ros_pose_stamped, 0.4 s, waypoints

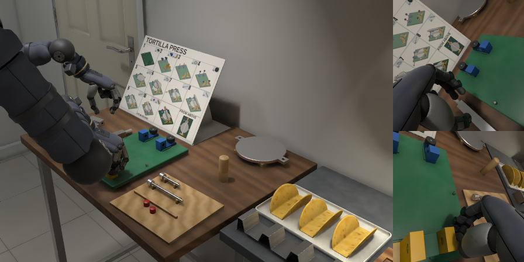R 415 -46 47, 1 1 -100, 84 -54 0, 0, tips 27 47 119, 24 56 125, 5 61 126, -10 43 56, -22 42 51. L 513 142 132, 0 0 -100, -89 45 0, 31, tips 15 -24 124, 24 -70 126, 6 -70 125, -10 -41 65, -22 -39 60. Base. Camera -102 -989 699, 59 66 -46, 75 -66 0
right_pose: {position: {x: 0.4148, y: -0.0463, z: 0.0471}, orientation: {x: -0.879, y: -0.477, z: -0.006, w: 0.001}}
right_gripper: {position: 0.0000}
right_thumb: {thumb_x: 0.0267, thumb_y: 0.0475, thumb_z: 0.1193}
right_index: {index_x: 0.0242, index_y: 0.0557, index_z: 0.1246}
right_middle: {middle_x: 0.0055, middle_y: 0.0614, middle_z: 0.1256}
right_ring: {ring_x: -0.0100, ring_y: 0.0434, ring_z: 0.0557}
right_little: {little_x: -0.0217, little_y: 0.0415, little_z: 0.0509}
left_pose: {position: {x: 0.5128, y: 0.1422, z: 0.1317}, orientation: {x: -0.524, y: 0.851, z: 0.002, w: 0.001}}
left_gripper: {position: 0.0313}
left_thumb: {thumb_x: 0.0154, thumb_y: -0.0237, thumb_z: 0.1242}
left_index: {index_x: 0.0240, index_y: -0.0702, index_z: 0.1255}
left_middle: {middle_x: 0.0063, middle_y: -0.0697, middle_z: 0.1253}
left_ring: {ring_x: -0.0097, ring_y: -0.0406, ring_z: 0.0654}
left_little: {little_x: -0.0215, little_y: -0.0394, little_z: 0.0595}
base: {forward: 0.0000, left: 0.0000, turn_left: 0.000}

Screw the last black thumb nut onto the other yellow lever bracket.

right_pose: {position: {x: 0.4084, y: -0.0493, z: 0.0470}, orientation: {x: -0.844, y: -0.536, z: -0.001, w: -0.001}}
right_gripper: {position: 0.0338}
right_thumb: {thumb_x: 0.0149, thumb_y: 0.0193, thumb_z: 0.1246}
right_index: {index_x: 0.0245, index_y: 0.0710, index_z: 0.1262}
right_middle: {middle_x: 0.0066, middle_y: 0.0706, middle_z: 0.1255}
right_ring: {ring_x: -0.0099, ring_y: 0.0403, ring_z: 0.0625}
right_little: {little_x: -0.0207, little_y: 0.0394, little_z: 0.0594}
left_pose: {position: {x: 0.5114, y: 0.1419, z: 0.1328}, orientation: {x: -0.524, y: 0.852, z: 0.002, w: 0.002}}
left_thumb: {thumb_x: 0.0156, thumb_y: -0.0234, thumb_z: 0.1244}
left_middle: {middle_x: 0.0061, middle_y: -0.0704, middle_z: 0.1251}
left_ring: {ring_x: -0.0097, ring_y: -0.0406, ring_z: 0.0656}
left_little: {little_x: -0.0214, little_y: -0.0392, little_z: 0.0596}
base: {forward: 0.0002, left: 0.0000, turn_left: 0.001}
